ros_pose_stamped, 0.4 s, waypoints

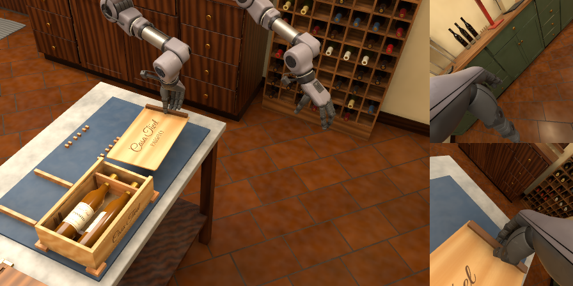R 164 -236 109, 11 -26 -96, -44 85 -29, 9, tips 15 32 125, 21 57 126, 5 55 125, -11 52 122, -29 51 110. L 617 15 160, 0 0 -100, -100 0 0, 96, tips 15 12 123, 26 -105 124, 5 -106 125, -16 -106 122, -40 -102 103. Base. Camera 1063 -1147 1115, -44 59 -68, 78 63 5
right_pose: {position: {x: 0.1638, y: -0.2362, z: 0.1092}, orientation: {x: -0.230, y: 0.962, z: -0.143, w: 0.023}}
right_gripper: {position: 0.0091}
right_thumb: {thumb_x: 0.0150, thumb_y: 0.0319, thumb_z: 0.1246}
right_index: {index_x: 0.0213, index_y: 0.0566, index_z: 0.1260}
right_middle: {middle_x: 0.0050, middle_y: 0.0554, middle_z: 0.1252}
right_ring: {ring_x: -0.0112, ring_y: 0.0522, ring_z: 0.1215}
right_little: {little_x: -0.0288, little_y: 0.0507, little_z: 0.1097}
left_pose: {position: {x: 0.6174, y: 0.0154, z: 0.1601}, orientation: {x: -0.707, y: 0.707, z: 0.000, w: 0.000}}
left_gripper: {position: 0.0960}
left_thumb: {thumb_x: 0.0150, thumb_y: 0.0120, thumb_z: 0.1231}
left_index: {index_x: 0.0259, index_y: -0.1054, index_z: 0.1244}
left_middle: {middle_x: 0.0050, middle_y: -0.1062, middle_z: 0.1253}
left_ring: {ring_x: -0.0161, ring_y: -0.1063, ring_z: 0.1217}
left_little: {little_x: -0.0397, little_y: -0.1020, little_z: 0.1032}
base: {forward: 0.0000, left: 0.0000, turn_left: 0.000}

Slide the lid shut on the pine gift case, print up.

right_pose: {position: {x: 0.1662, y: -0.2456, z: 0.1109}, orientation: {x: -0.239, y: 0.961, z: -0.138, w: 0.023}}
right_gripper: {position: 0.0000}
right_thumb: {thumb_x: 0.0188, thumb_y: 0.0632, thumb_z: 0.1108}
right_index: {index_x: 0.0203, index_y: 0.0390, index_z: 0.1188}
right_middle: {middle_x: 0.0050, middle_y: 0.0513, middle_z: 0.1238}
right_ring: {ring_x: -0.0112, ring_y: 0.0463, ring_z: 0.1188}
right_little: {little_x: -0.0287, little_y: 0.0507, little_z: 0.1097}
left_pose: {position: {x: 0.6173, y: 0.0149, z: 0.1601}, orientation: {x: -0.707, y: 0.707, z: 0.000, w: 0.000}}
base: {forward: 0.0001, left: -0.0002, turn_left: 0.000}
